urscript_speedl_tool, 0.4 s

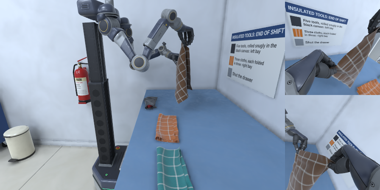R 286 -15 1045, 30 92 24, 72 -38 58, 0, tips 16 40 124, 22 52 126, 4 48 126, -13 47 122, -27 49 109. L 278 131 1220, -3 64 -77, -97 17 18, 0, tips 14 -38 125, 21 -50 126, 4 -48 126, -12 -47 122, -28 -49 110. Base. Camera 1282, -1 30 95, 100 4 0

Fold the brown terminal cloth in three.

speedl(in_tool([-0.041, 0.026, 0.018, -0.09, -0.13, 0.37]), a=5) # right
rq_move(255) # right
set_thumb([0.000, 0.000, 0.000]) # right
set_index([0.000, 0.000, 0.000]) # right
set_middle([0.000, 0.000, 0.000]) # right
set_ring([0.000, 0.000, 0.000]) # right
set_little([0.000, 0.000, 0.000]) # right
speedl(in_tool([-0.010, -0.075, -0.091, 0.18, -0.41, 0.05]), a=5) # left
rq_move(255) # left
set_thumb([0.000, 0.000, 0.000]) # left
set_index([0.000, 0.000, 0.000]) # left
set_middle([0.000, 0.000, 0.000]) # left
set_ring([0.000, 0.000, 0.000]) # left
set_little([0.000, 0.000, 0.000]) # left
set_base([0.000, 0.000, 0.000])
